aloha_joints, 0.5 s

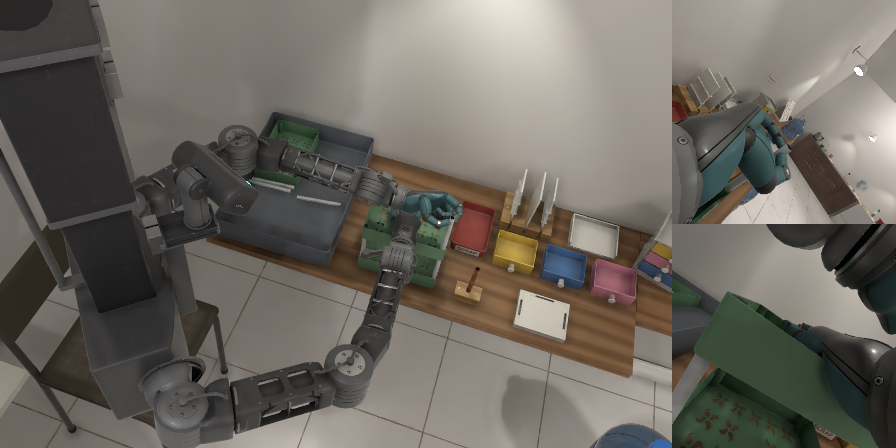R joints 84 9 -97 60 85 -12 5, 718 138 112, 33 40 -85, 55 65 52, 30, tips 55 104 75, 26 143 97, 5 153 102, -18 146 96. L joints 88 29 -93 71 59 3 119, 760 -2 290, 17 -98 -4, -98 -17 0, 0, tips 14 -37 105, 19 -57 108, 7 -45 63, -10 -42 56. Torso joints 209. Base. Camera 61 -747 1500, 28 55 -79, 92 -38 6
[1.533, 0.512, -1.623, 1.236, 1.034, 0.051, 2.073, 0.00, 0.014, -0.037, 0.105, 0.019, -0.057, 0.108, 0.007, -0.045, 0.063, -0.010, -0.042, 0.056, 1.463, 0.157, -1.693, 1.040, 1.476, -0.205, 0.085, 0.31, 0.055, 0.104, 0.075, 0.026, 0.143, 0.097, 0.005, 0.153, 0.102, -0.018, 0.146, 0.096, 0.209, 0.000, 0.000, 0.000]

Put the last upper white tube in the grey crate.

[1.556, 0.526, -1.622, 1.264, 1.036, 0.025, 2.075, 0.01, 0.019, -0.050, 0.098, 0.022, -0.042, 0.098, 0.007, -0.045, 0.063, -0.010, -0.043, 0.055, 1.428, 0.167, -1.715, 1.057, 1.403, -0.164, 0.152, 0.16, 0.055, 0.104, 0.075, 0.027, 0.134, 0.107, 0.005, 0.153, 0.102, -0.017, 0.140, 0.102, 0.208, 0.000, 0.000, 0.000]
